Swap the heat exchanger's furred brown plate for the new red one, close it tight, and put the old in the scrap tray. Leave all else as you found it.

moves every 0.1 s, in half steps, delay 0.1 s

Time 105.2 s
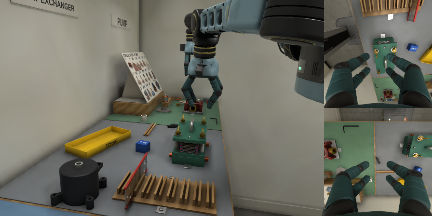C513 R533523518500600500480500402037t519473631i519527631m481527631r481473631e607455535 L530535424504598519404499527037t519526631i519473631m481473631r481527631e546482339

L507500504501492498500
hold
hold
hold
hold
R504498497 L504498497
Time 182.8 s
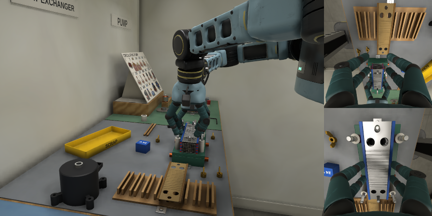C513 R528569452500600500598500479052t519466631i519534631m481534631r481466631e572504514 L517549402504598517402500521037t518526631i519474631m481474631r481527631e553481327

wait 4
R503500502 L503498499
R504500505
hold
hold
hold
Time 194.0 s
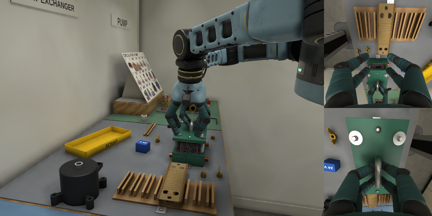C513 R528563452503600492598496481000t518497629i519508632m481505631r481494630e573503517 L517549402504598517402500521039t518528631i519472631m481473631r481528631e553482327

R502500501t501477501i500520500m500520500r500477500
R502496501t501482500r500488500 L503502502
R502474501t500488500i500505500r500496500 L517516507497500501500
R498448503t500492500 L533532511495500502500
R485430514502500501500t500501500 L544540516492500502500
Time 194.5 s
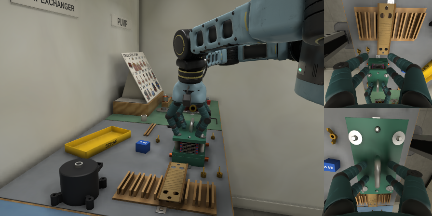C513 R528562452503600492598496481044t519468631i519528631m481527631r481471631e573502517 L518549402504598517402500521040t518528631i519472631m481472631r481528631e553482327

R467428530t500505501 L548542516492500502500e487498518
R442452550504502500500 L548544518492500502500e486498522
R423478564506502501500t500503500 L548544518492500502500e485502523
R410498574508502502500 L546546517492500502500e484510525
R407506576510502503500 L546544517493502501500e484512525
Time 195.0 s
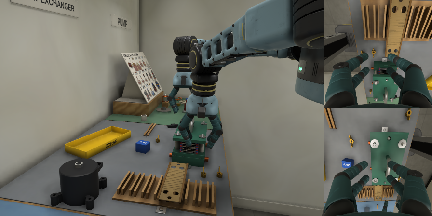C513 R519550459502600494598496480041t519471631i519528631m481528631r481471631e572496516 L527559405502599511402500520040t518528631i519472631m481472631r481528631e551483330

R413522573509502505500 L547544515493500501500e484514525
R422540566509500505500 L548542516493500501500
R443570548 L548542516492500502500
R467596530505500503500 L548544516492500502500
R488616514 L546544517492500502500
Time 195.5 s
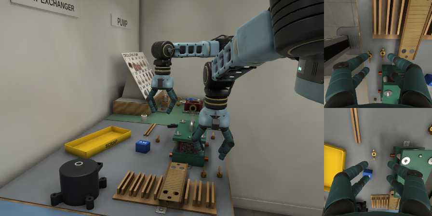C513 R500557474501600499598498479041t519471631i519528631m481528631r481471631e568497508 L537569409501600505402500521040t518528631i519472631m481472631r481528631e547485336

R497616505 L544540516
R502582501 L533528511496500500500
L518514505497500501500
R503510499 L506502501
R504502500
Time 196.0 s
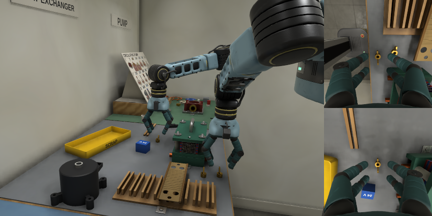C513 R498577476501600500598499479041t519471631i519528631m481528631r481471631e568506503 L545577411500600500402500521040t518528631i519472631m481472631r481528631e544489343

hold
hold
R502516501499498502500t500505500i500494500m500495500r500505500 L502516501500494500500t500495500i500505500m500505500r500495500
R502534501499496502500 L502534501500488500500
R502542501t500505500i500494500m500495500r500505500 L503544499t500495500i500505500m500505500r500495500
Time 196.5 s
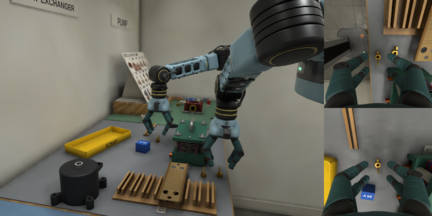C513 R498578476500600500598500479039t519472631i519527631m481527631r481472631e568506503 L545577411500600500402500520038t518527631i519473631m481473631r481528631e544489343

R503538499t500505500i500494500m500495500r500505500 L503540499t500495500i500505500m500505500r500495500
R504524500t500505500i500494500m500495500r500505500 L503526499t500495500i500505500m500505500r500495500
Rt500505500i500494500m500495500r500505500 Lt500495500i500505500m500505500r500495500
Rt500505500i500494500m500495500r500505500 Lt500495500i500505500m500505500r500495500
Rt500505500i500494500m500495500r500505500 Lt500495500i500505500m500505500r500495500
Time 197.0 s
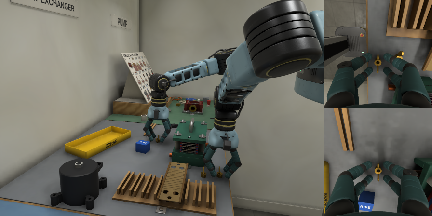C513 R498585476500600500598500481021t519481631i519518631m481520631r481480631e568510501 L545585411500600500401500516022t518519631i519480631m481481631r481520631e543493344

Rt500505500i500494500m500495500r500505500 Lt500495500i500505500m500505500r500495500
Rt500505500i500494500m500495500r500505500 Lt500495500i500505500m500505500r500495500
Rt500505500i500494500m500495500r500505500 Lt500495500i500505500m500505500r500495500
Rt500505500i500494500m500495500r500505500 Lt500495500i500505500m500505500r500495500
Rt500505500i500494500m500495500r500505500 Lt500495500i500505500m500505500r500495500
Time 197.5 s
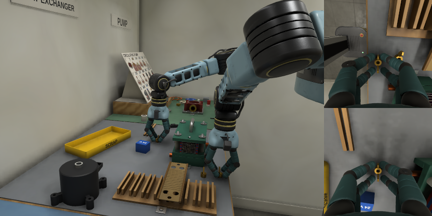C513 R498585476500600500598500481005t519489631i519510631m481512631r481487631e568510501 L545585411500600500401500516007t518511631i519488631m481488631r481513631e543493344

Rt499500500i500499499m500495500r500505500 Lt500495500i500505500m500505500r500495500
Rt500499500m500495500r500505500 Lt500500499i500501500m500505500r500495500
Rt500504498i500493497m500497498r500503498 Lt500497498i500505498m500504498r500496498
Rt500509497i500487495m500492496r500509496 Lt500493497i500511495m500510495r500491495
Rt500512495i500482492m500486492r500514492 Lt500489495i500516492m500516491r500485492
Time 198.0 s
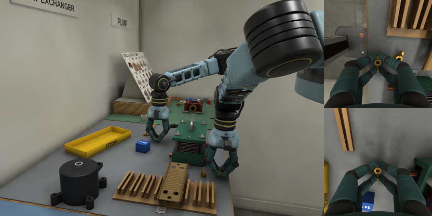C513 R498585476500600500598500481001t519490631i519508631m481508632r481491632e568510501 L545585411500600500401500516001t518508631i519490632m481492632r481509632e543493344

Rt500512495i500482491m500485492r500515492 Li500516492r500485492
Li500516492
hold
hold
R503490499 L502490501
R503474499500494500500 L502476501500496500500
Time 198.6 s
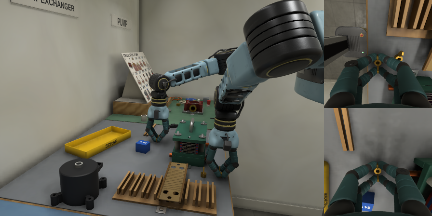C513 R498585476500600500598500481000t519492631i519506631m481507630r481492630e568510501 L545585411500600500401500516000t518506630i519491631m481493631r481508630e543493344

R502440501500474500500 L503440499500476500500
R503406502500452500500 L503408499500454500500e509454475
R504384500500436500500 L503384499500440500500e513444473
R507378499500430500500 L502380501500434500500e514444478
R514384499500428500500 L499384511500430500500e511448488
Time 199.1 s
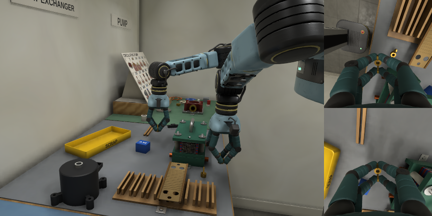C513 R497571476499600500600501505000t519492631i519506631m481507630r481492630e568503505 L545571411500600500400500494000t518506630i519491631m481493631r481508630e545486341

R525396496501426498500 L491396520500426500500
R545420493501424498500 L482420540498424499500
R564446488501422498500 L474444559498424499500
R586472486498422499500 L464470576500424500500
R597490483498424499500 L460488583500424500500
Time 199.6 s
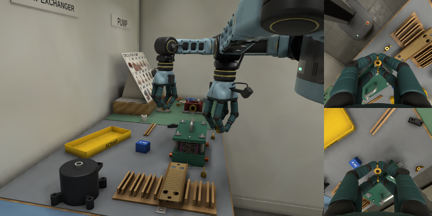C513 R504550475499600501581500558000t519492631i519506631m481507630r481492630e571494514 L542550417500600500419500442000t518506630i519491631m481493631r481508630e545477343

R589512484499434497500 L464512576502434501500
R573528484499448497500 L472526562502448501500
R545526489499470497500 L484524537502470501500
R523514492 L494514515502486501500
R509504496 L499504502
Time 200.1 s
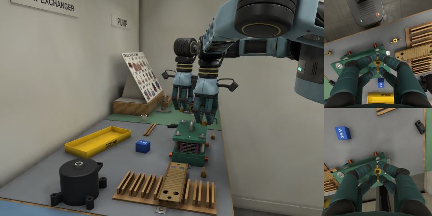C513 R521552472499600500547500588000t519492631i519506631m481507630r481492630e577495524 L534552432501600499453500412000t518506630i519492631m481493631r481508630e541478358

hold
hold
R503498499500500500500
hold
hold
L502500497
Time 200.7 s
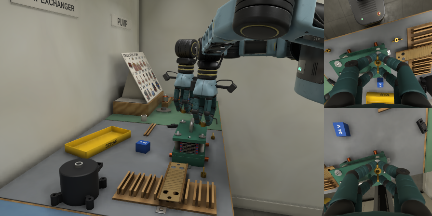C513 R522553471500600500546500589000t519492631i519506631m481507630r481492630e577495524 L534553433500600500455500411000t518506630i519492631m481493631r481508630e541479359

hold
hold
hold
R500516500 L502514501
R500530500 L502530501
R500534500 L502532501
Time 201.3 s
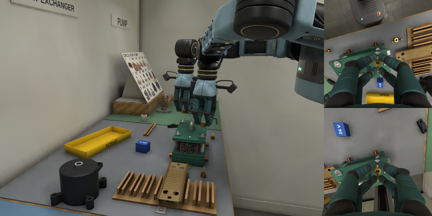C513 R522553471500600500546500589000t519492631i519506631m481507630r481492630e577496524 L534553433500600500455500411000t518506630i519492631m481493631r481508630e541479359

R501524498 L503526499
R503518499 L503516499
R503514499 L504514497
R503512499 L503512499
R503510499 L503512499
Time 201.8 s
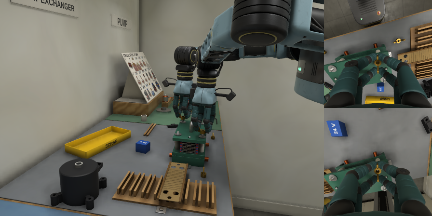C513 R521559471500600500546500589000t519492631i519506631m481507630r481492630e577498524 L534559433500600500455500411000t518506630i519492631m481493631r481508630e541482360

R503508499 L501508498
R503504499500504500500 L501504498500504500500
R502502501500524500500 L502502501500526500500
R502502501500552500500i499483492m499486493 L502502501500552500500e500498504
R502502501500584500500 L502502501500584500500
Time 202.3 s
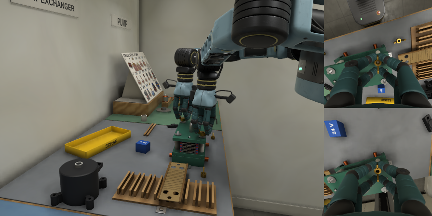C513 R522560471500600500549500587000t519492631i519506631m481507630r481492630e577499524 L534560433500600500451500413000t518506630i519492631m481493631r481508631e541483360

R502502501500606500500 L503502499500606500500
R503502499500620500500 L503502499500620500500
R503502499500624500500 L503502499500624500500
R503502499500620500500 L503502499499620502500
R503502499500606500500e496500495 L503502499499606502500
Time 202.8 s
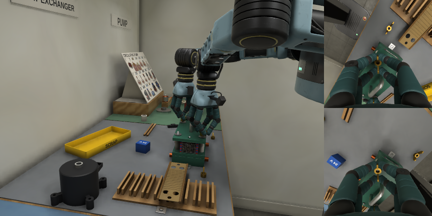C513 R522561471499600500596501528000t519492631i519506631m481507630r481493630e577500524 L534560433500600500404500472000t518506630i519492631m481493630r481508631e540483360

R502502501498572499500 L503502499500572500500
hold
R502502501
hold
hold
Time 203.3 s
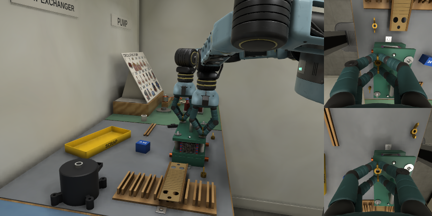C513 R522561471500600500598500480000t519492631i519506631m481507630r481493630e577500524 L534560433500600500402500520000t519506630i519492631m481493630r481508631e540484360

R502500501495502502500t500509496i499487494m499489495r499511495 L501500498505500498500t500493497i500513494m500511495r500488495
R502496501489502503500t500503499i500496499m500496499r500504499 L502496497513500498500t500498499i500504498m500504498r500496498
R503494504479500504500t500499500i500501500m500501500r500499500 L500494496523500497500t500501500i500499500m500499500r500501500
R502492505469500506500t500497500i500503500m500503500r500497500 L501494494531502494500t500503500i500497500m500497500r500503500
R504494505463500509500t500495499i500505499m500504499r500495499 L501494494536502493500t500505500i500495500m500495500r500505500
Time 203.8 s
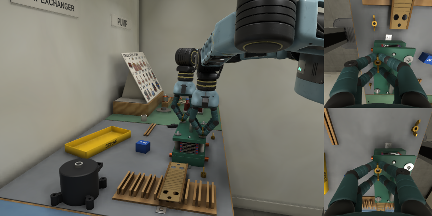C513 R522560471498600492598500479001t519490631i519508632m481510631r481491631e579500526 L534560433502600509402500521002t519508631i519490631m481491631r481510631e541485356

R504494505460500510500t500483500i500519499m500517500r500483500 L501494494540500490500t500518500i500483500m500483500r500518500
R503494506458500509500t500483500i500520499m500518500r500482500 L500494491542500491500t500519500i500483500m500482500r500517500
R503494506458500509500i500515499m500514500 L500494491542500491500e526528430
R502494508461500508500r500493500 L500494491539500492500e525522439
R499496502468500507500i500502500e525512516 L504496497532500493500i500498500e521522454
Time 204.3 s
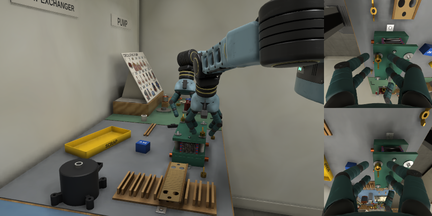C513 R522559472492592462598500479039t519472631i519527631m481527631r481473631e589504534 L534559432508592538402500521039t519528631i519473631m481474631r481527631e545490339

R484498475479500504500 L520498525521500496500
R465498448 L538498551
R453500444 L549500555
R454498460 L550500537
R458498481 L548500516
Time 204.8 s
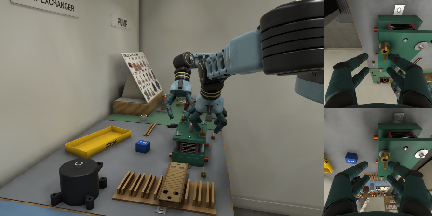C513 R515558465491587451598499480041t519471631i519529631m481529631r481472631e587507532 L540558439510587548402500521041t519529631i519472631m481472631r481528631e546493338

R460496498 L547498499
R467498514i500497500 L541498484t500498500
R477500528i500496499 L530500471501500498500t500497500
R491500541i500495499 L514500459
R506500547 L499500453
